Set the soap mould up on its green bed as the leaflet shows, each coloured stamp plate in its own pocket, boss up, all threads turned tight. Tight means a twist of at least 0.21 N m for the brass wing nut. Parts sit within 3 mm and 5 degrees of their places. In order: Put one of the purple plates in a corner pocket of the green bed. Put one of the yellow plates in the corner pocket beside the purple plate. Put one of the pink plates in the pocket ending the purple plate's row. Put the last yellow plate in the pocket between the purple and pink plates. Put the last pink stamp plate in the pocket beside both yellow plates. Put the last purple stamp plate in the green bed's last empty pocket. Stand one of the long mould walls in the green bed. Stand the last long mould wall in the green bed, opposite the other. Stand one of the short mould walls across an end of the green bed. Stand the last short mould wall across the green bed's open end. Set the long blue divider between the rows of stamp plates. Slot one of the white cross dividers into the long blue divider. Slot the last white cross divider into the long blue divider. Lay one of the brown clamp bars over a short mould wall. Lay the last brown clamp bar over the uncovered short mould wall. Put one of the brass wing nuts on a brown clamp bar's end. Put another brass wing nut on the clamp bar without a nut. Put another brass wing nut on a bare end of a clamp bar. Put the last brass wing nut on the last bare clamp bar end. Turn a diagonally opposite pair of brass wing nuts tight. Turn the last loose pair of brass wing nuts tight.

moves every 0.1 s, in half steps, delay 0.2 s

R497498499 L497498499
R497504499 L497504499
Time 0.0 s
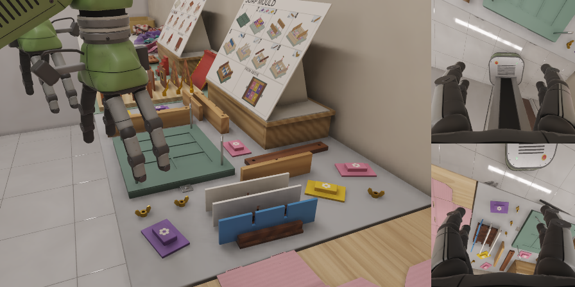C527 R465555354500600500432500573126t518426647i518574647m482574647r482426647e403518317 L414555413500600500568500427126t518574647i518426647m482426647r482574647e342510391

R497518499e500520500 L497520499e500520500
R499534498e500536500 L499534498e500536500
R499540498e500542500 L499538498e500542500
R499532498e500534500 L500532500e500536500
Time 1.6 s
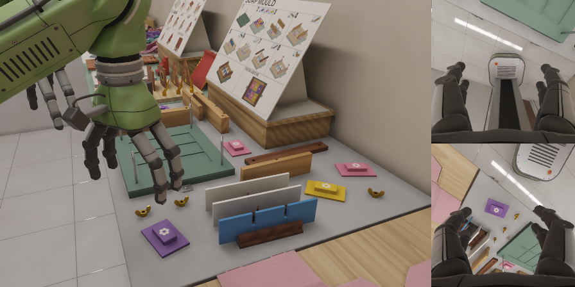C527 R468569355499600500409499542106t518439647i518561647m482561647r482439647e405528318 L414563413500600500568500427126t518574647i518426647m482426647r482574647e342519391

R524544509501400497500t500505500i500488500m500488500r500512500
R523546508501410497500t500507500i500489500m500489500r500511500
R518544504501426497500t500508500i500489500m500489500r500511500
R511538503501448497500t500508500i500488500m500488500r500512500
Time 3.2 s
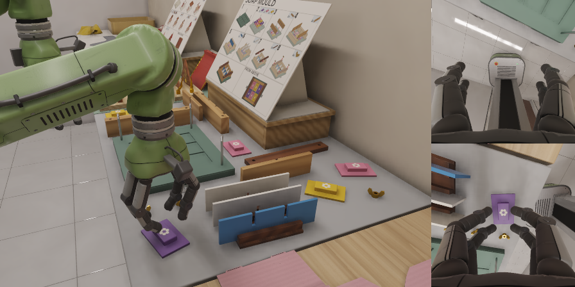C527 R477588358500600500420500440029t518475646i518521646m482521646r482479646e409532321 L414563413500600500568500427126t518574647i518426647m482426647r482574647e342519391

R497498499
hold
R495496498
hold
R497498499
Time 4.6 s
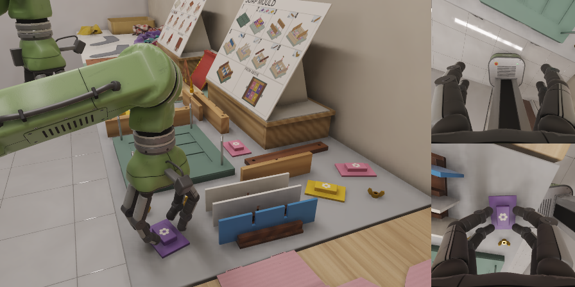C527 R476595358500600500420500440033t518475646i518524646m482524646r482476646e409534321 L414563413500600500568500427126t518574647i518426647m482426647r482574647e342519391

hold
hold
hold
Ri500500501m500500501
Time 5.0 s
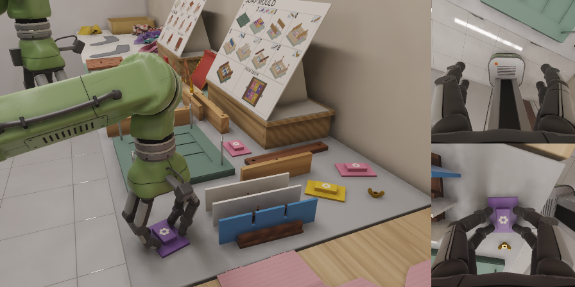C527 R476597358500600500420500440033t518475646i518525646m482525646r482476646e409534321 L413563413500600500568500427126t518574647i518426647m482426647r482574647e342519391

hold
hold
R497504499t500504500i500496500m500495500r500504500 L501502511500488500500t500494500i500506500m500506500r500494500
R499502498i500495500 L501506527500474500500t500489500i500511500m500511500r500489500
R500502500t500504500m500495500r500505500 L505514553500452500500t500489500i500512500m500512500r500488500
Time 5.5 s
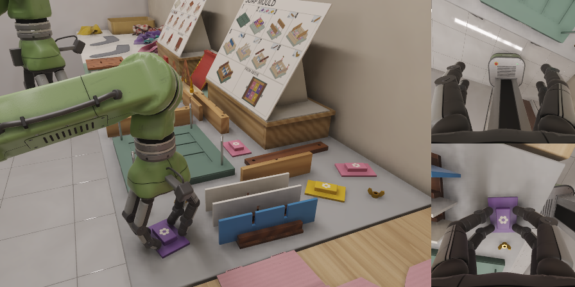C527 R476597358500600500420500440033t518475646i518524646m482524646r482476646e409534321 L414563413500600500568500427126t518574647i518426647m482426647r482574647e342519391

Rt500504500i500495500m500495500r500504500 L506520575500428500500t500491500i500511500m500511500r500489500
Rt500504500i500496500m500496500r500504500 L508524595502408499500t500494500i500511500m500511500r500489500
Rt500499500i500499500m500499500r500501500 L508526608502398499500t500495500i500511500m500511500r500489500
Rt500504499i500493498m500493498r500507498 L508528615502392499500t500495500i500511500m500511500r500489500
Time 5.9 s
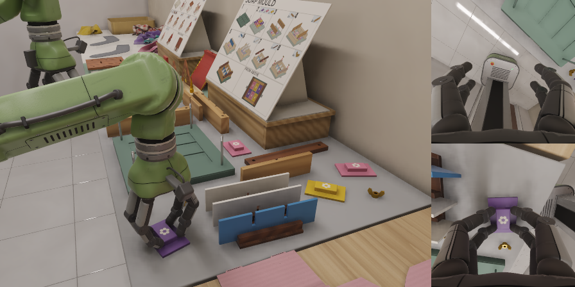C527 R476597359500600500420500440024t518480646i518520646m482520646r482480646e409534321 L415566423500600499589500454106t518561647i518439647m482439647r482561647e346521394

Rt500509496i500486495m500486495r500514495 L508528615502390499500t500493500i500511500m500511500r500489500
Rt500513495i500482493m500482493r500518493 L510528614502392499500t500492500i500511500m500511500r500489500
R496500498 L510528614502392499500t500491500i500512500m500512500r500488500
R496490498 L508528615502390499500t500491500i500512500m500512500r500488500
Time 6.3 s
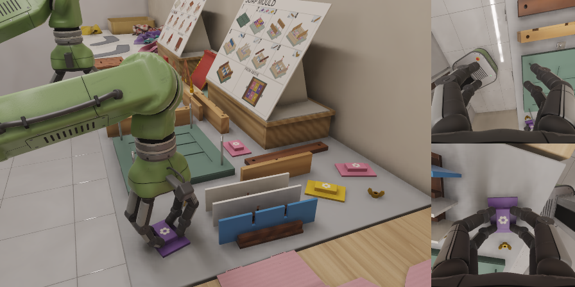C527 R476597359500600500420500440022t518481646i518519646m482519646r482481646e409534321 L416572447500600499595500530085t518554647i518453647m482453647r482547647e355526404

R497478499 L507528613503390498500t500491500i500512500m500512500r500488500
R500462509500494500500 L509526612503390498500t500492500i500512500m500512500r500488500
R503454521500486500500 L508526611502392499500t500490500i500506500m500506500r500494500
R507462544500472500500 L507526602502402499500t500488500i500505500m500505500r500495500
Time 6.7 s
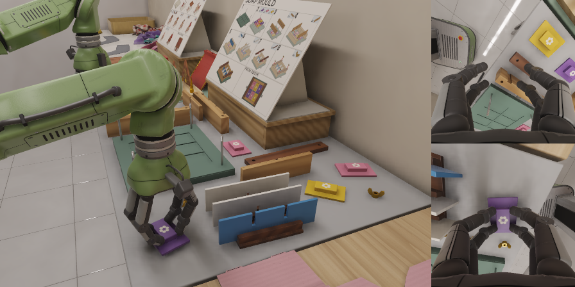C527 R476595359500600500420500440021t518482646i518518646m482519646r482482646e409534320 L418579472500600499545501589060t518543647i518467647m482467647r482533647e364526418

R510478570500456500500 L506528588503416498500t500488500
R514492593501442502500 L506524563503440498500t500498499i500506499m500506499r500493499
R516500608501432502500 L505520536502462499500t500495498i500512497m500511497r500488497
R517502615500428500500 L502514515502482499500t500498499i500502499m500502499r500498499
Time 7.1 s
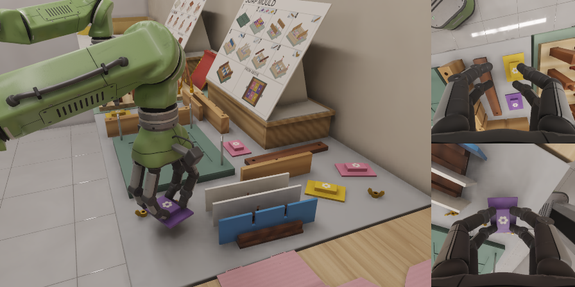C527 R478588368500600500434500425021t518482646i518518646m482519646r482482646e414531325 L419585494500600499475501597038t518529647i518474647m482474647r482526647e371519434

R516502617502426499500 L499508503t500493499i500504499m500505499r500496499
R516502617503426498500 L498502497t500499501i500494501m500494501r500507501
R517502615503426498500 L498500497502500499500t500500501i500495501m500495501
R516502601502434499500 Lr500505501
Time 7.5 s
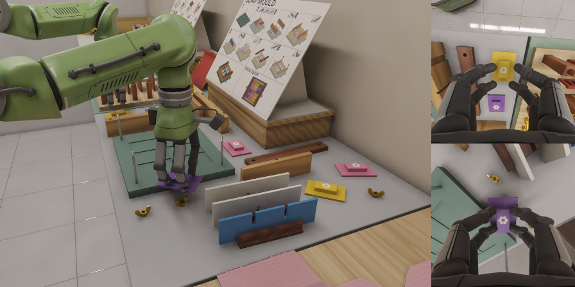C527 R481589392499600499480499402021t518482646i518518646m482518646r482482646e425526339 L420589499500600499459501591028t518525646i518481645m482481645r482519645e372516439

R512500585503446501500
R508500558504464500500
R505500534503478498500
R502502512503490498500
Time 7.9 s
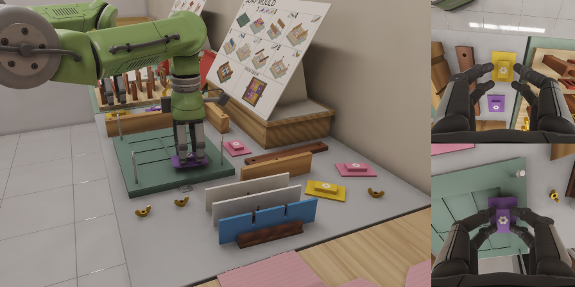C527 R484589414499600499527499404021t518482646i518518646m482518646r482482646e434518356 L420589499500600500458500591032t518525647i518476646m482476646r482524646e372516438

hold
hold
hold
hold
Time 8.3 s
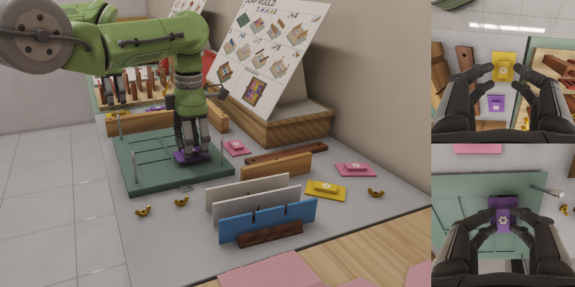C527 R485590419500600500537500407021t518482646i518518646m482518646r482482646e436516360 L420589499500600500459500591032t518525647i518476646m482476646r482524646e372516438

hold
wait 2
L498496497
R500498496 L497494495
hold
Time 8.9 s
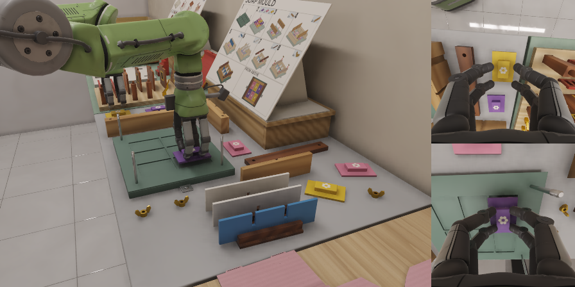C527 R485590419500600500537500407021t518482646i518518646m482518646r482482646e436516359 L420589499500600500459500591032t518525647i518476646m482476646r482524646e372516438

R500498496
L498498497
hold
hold
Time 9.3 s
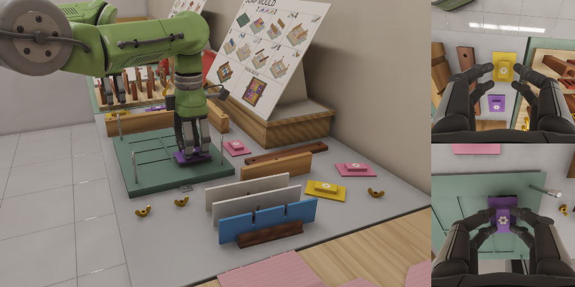C527 R485590419500600500537500407021t518482646i518518646m482518646r482482646e436516359 L420588499500600500459500591032t518525647i518476646m482476646r482524646e372517438

R499502498 L501504497500502500500
R498506497 L503512501500506500500
R500510496 L503512501
R501514497 L500510500500504500500
R499510498 L499516498
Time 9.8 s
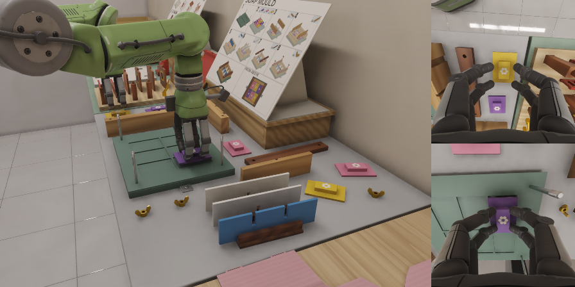C527 R485591419500600500537500407021t518482646i518518646m482518646r482482646e436516359 L420590499500600500460500592032t518525647i518476646m482476646r482524646e373516438

R499504498 L499526498
R498502497 L498526497
L498518497
L498508497
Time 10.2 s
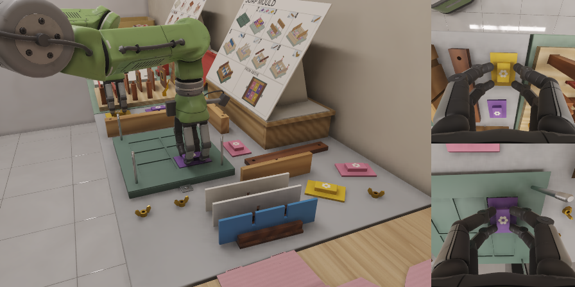C527 R485593419500600500537500407020t518482646i518518646m482518646r482482646e436517360 L420594499500600500462500593032t518525647i518476646m482476646r482524646e374515440

hold
hold
R499500498 Li500499501
Lm500499501r500501501
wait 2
